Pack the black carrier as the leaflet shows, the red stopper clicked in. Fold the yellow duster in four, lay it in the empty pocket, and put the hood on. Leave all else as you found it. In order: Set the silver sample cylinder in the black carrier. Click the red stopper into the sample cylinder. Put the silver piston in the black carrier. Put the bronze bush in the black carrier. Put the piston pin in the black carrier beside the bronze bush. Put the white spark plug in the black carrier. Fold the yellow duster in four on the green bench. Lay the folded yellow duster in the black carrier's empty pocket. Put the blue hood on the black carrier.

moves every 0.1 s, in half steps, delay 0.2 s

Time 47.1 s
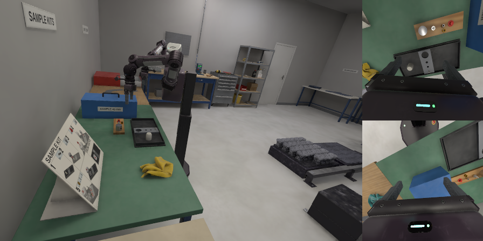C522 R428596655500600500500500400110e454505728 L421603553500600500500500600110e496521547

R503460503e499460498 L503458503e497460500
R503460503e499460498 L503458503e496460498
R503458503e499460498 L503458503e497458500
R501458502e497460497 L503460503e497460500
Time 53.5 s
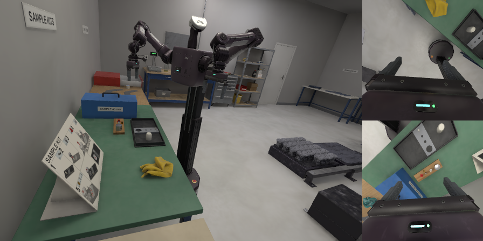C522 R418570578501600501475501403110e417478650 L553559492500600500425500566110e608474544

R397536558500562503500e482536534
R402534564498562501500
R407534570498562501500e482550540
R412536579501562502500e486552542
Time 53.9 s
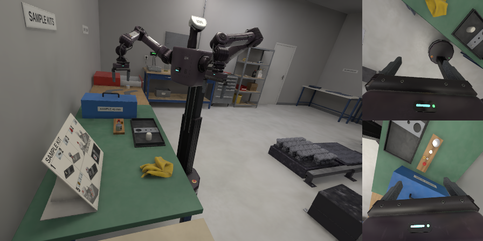C522 R394578589501600500433501426110e411488658 L553558493500600500425500566110e608474544

R417538585501564502500e491548542
R424538590500564503500e495554549
R429538596500562503500e498554547
R436538606500562500500e504554547
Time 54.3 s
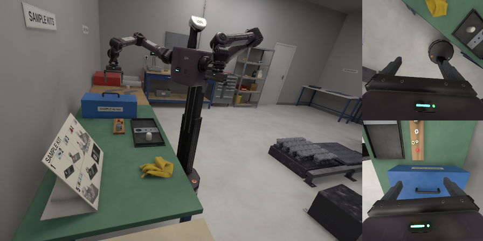C522 R374587607501600500406501466110e408499669 L553558493500600500425500566110e608474544

R440538610500562500500e508550546
R442538614501562502500e509546537
R445538614501562502500e510542533
R446538615501562502500e508536525
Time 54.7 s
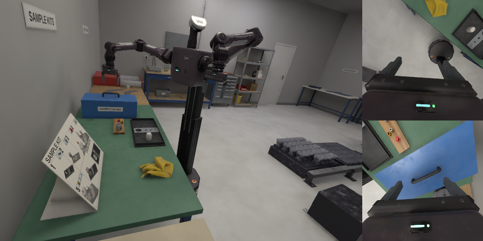C522 R360596630501600500401501514110e409511681 L553558493500600500425500566110e608474544

R446538615501562502500e504522510
R446538615501562502500e496514495
R447538610501560502500e488510484
R455542592501554502500e481514472
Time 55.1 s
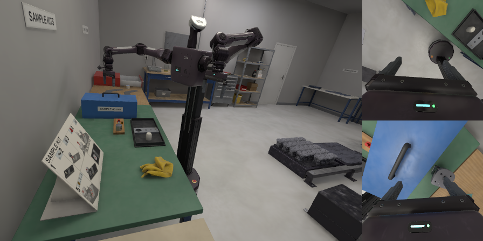C522 R347605656501600500419501558110e412519687 L553558493500600500425500566110e608474544

R465548567500546503500 L503500500
R480550541500526503500
R490548522
R498546510
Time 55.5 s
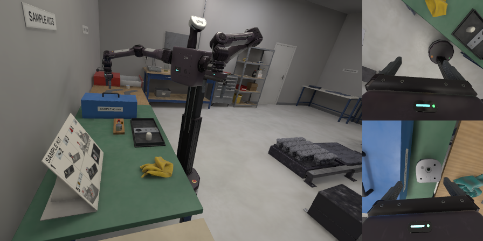C522 R338616675501600500447501585110e409522681 L553558493500600500425500566110e608474544

R500544503e493528480
R501526502
hold
R503496497500500500500
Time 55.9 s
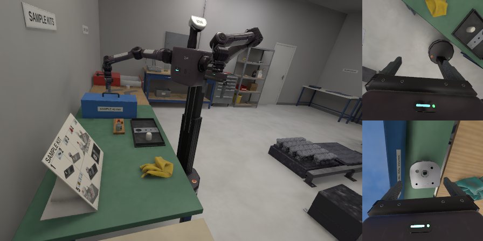C522 R337626677501600500447500585110e407527677 L553558493500600500425500566110e608474544

R504496499
hold
hold
hold
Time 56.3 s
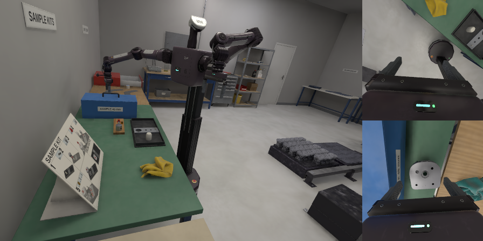C522 R337626677501600500447500585110e406528676 L553558493500600500425500566110e608474544

R504496502
R506494500
hold
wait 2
R502516506
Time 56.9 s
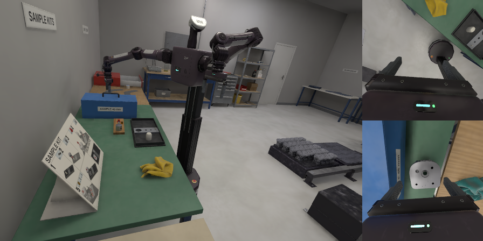C522 R337626677501600500447500585110e407528677 L553558493500600500425500566110e608474544

R502532509500502500500
R504540510500504500500
R501542507
R502542506
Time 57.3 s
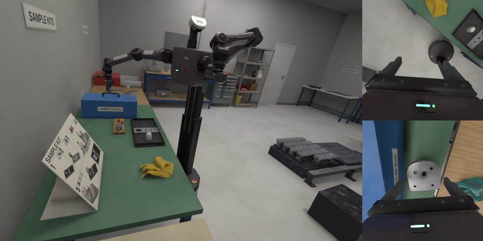C522 R337631679501600500448500586110e406530675 L553558493500600500425500566110e608474544

R504538502500500503500
R503534500
R503528500
R503516500
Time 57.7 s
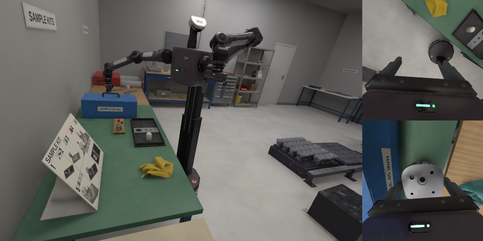C522 R337640680500600500449500586110e406536672 L553558493500600500425500566110e608474544

hold
hold
R503496500500500500475
hold
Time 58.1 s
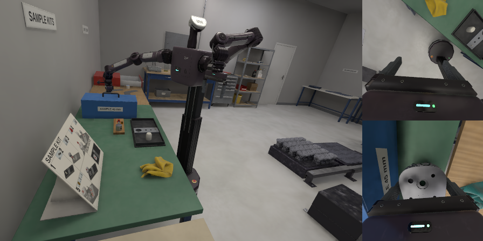C522 R337644679500600500449500586110e406539670 L553558493500600500425500566110e608474544

hold
hold
hold
hold
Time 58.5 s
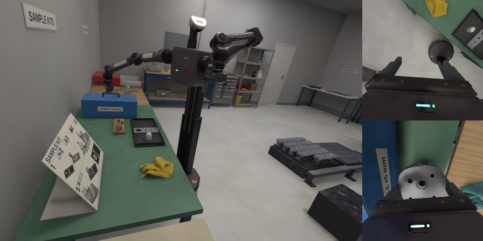C522 R337644680500600500449500586103e406539669 L553558493500600500425500566110e608474544

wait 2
R503474500
R503452500
R500448500
R499452498500498503500
R486438493500496506500
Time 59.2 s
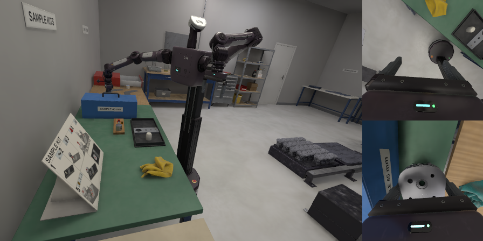C522 R336639679500600500449500586103e406536672 L552558493500600500425500566110e608474544

R471416488499492508500
R460394482499490511500
R453380480499488514500
R452374478497486515500
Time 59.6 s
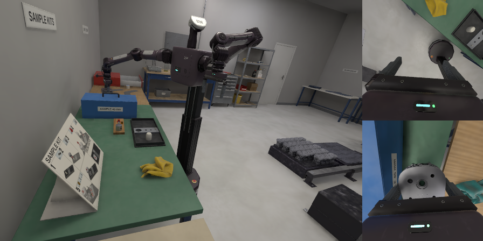C522 R332626678497600500446498584103e406529674 L553558493500600500425500566110e608474544

R455380473496486514500
R471400454496486511500
R485424431499484508500
R507454407500482506500
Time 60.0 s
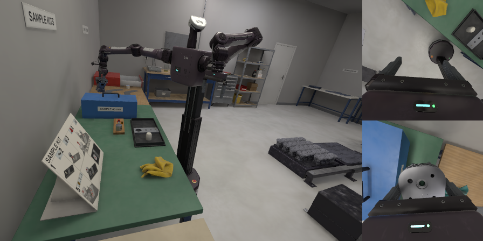C522 R321601673486599497438494578103e405521671 L553558493500600500425500566110e608474544

R524478387500480503500
R532490375498478501500
R535494369500478500500
R536496368500478500500e490486458
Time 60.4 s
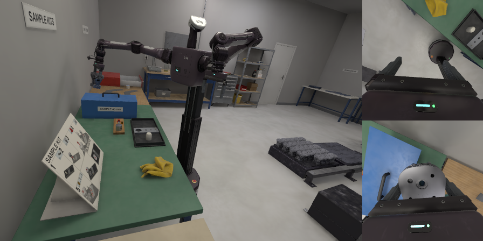C522 R320591654483598495428491569103e405515671 L553558493500600500425500566110e608474544

R536496368500478500500
R536496371500478500500
R540498375500478500500
R547500380500478500500
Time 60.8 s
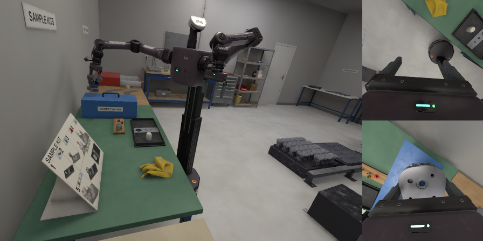C522 R327591624484598493417491556103e404513664 L553558493500600500425500566110e608474544

R553500388498478501500
R565504398500478500500
R573506407500480500500
R584510417502480499500
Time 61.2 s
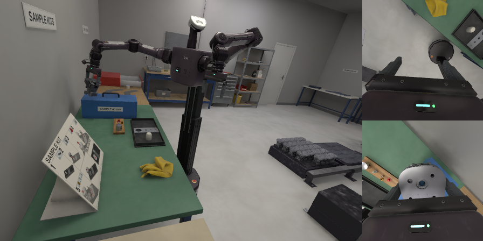C522 R336592597486598491409491541103e402512653 L553558493500600500425500566110e608474544

R592512426503480497500e501496465
R603516435502480496500e501496467
R612520443502482496500e501504473
R618522450503482497500e501508473
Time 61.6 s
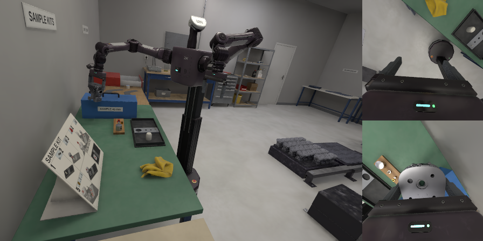C522 R354596578488599490404491526103e402512646 L553558493500600500425500566110e608474544

R624522456503480497500e502502469
R626522457503480495500
R625524458503482495500
R625524458503482497500
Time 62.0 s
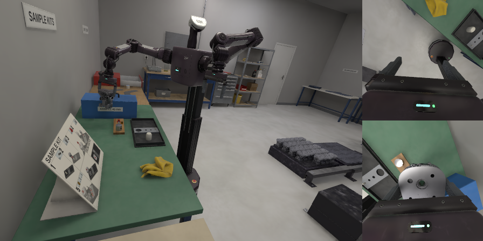C522 R380601566492599491401493511103e402513642 L553558493500600500425500566110e608474544

R625524458503480497500
R625524458505480496500
R623524459505480496500
R623524459503480497500e531514417
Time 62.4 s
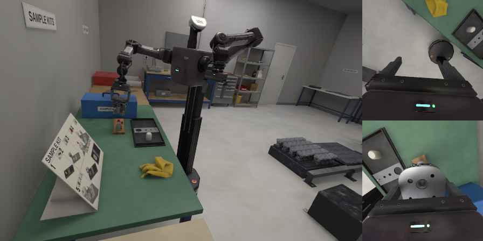C522 R407608556496600493400495497103e404515631 L553558493500600500425500566110e608474544

R623524459504482499500e540514412
R623524459504482499500e551518409
R621524459503482497500e556520415
R610522463503482497500
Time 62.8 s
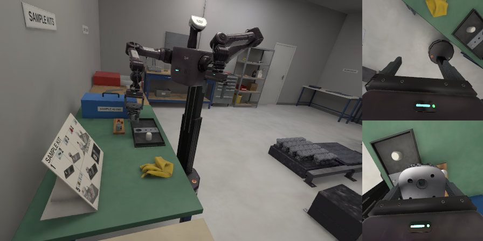C522 R435614546498600497402497482103e411519613 L553559493500600500425500566110e608474544

R596524470503484497500
R559528483502490499500
R524532495
R504518502
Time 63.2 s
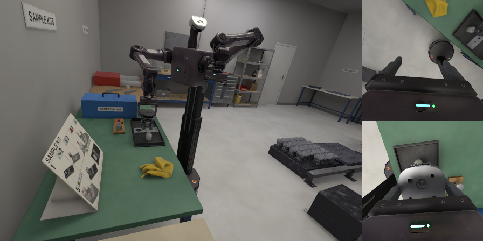C522 R459621537500600500405500469103e423524595 L553559492500600500425500566110e608474544

R498504504
hold
hold
hold
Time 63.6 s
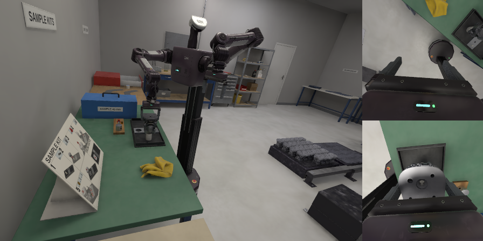C522 R463626536500600500405500468103e426527593 L553558493500600500425500566110e608474544

hold
R500494506
R498494507
hold
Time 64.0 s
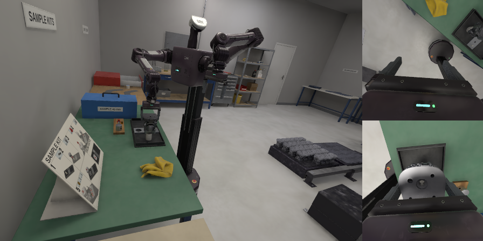C522 R463626536500600500405500468103e426527593 L553559492500600500425500566110e608474544

hold
hold
R500496503
R498502501
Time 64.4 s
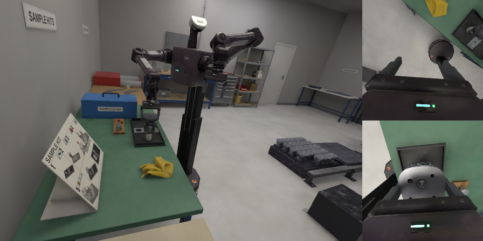C522 R463626536500600500405500468103e426527593 L553559493500600500425500566110e608474544

R497512500
R497518500
R498518501
R500518503
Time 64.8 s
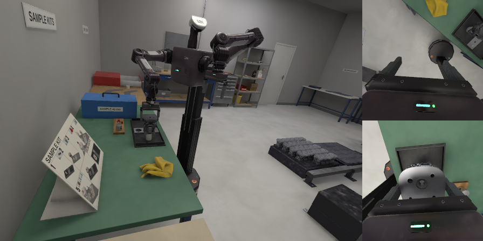C522 R462628536500600500405500468103e426528593 L553559493500600500425500566110e608474544

R500522503
R500528503
R501534504
R501532504
